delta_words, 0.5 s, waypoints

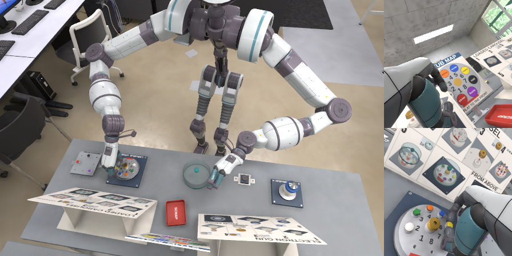R -403 1071 523, -3 100 -4, -30 -5 -95, 3, tips 25 41 133, 29 72 135, 9 56 79. L 64 930 364, -44 64 -63, 37 77 52, 14, tips 24 -34 133, 26 -83 136, 9 -54 93. Camera 1104, -2 81 59, 100 2 0

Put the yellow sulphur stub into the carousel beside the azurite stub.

R right 1 down 6 close 3t502512494i500488494m500500500 L right 0 open 1t500501500i500500500m500500500
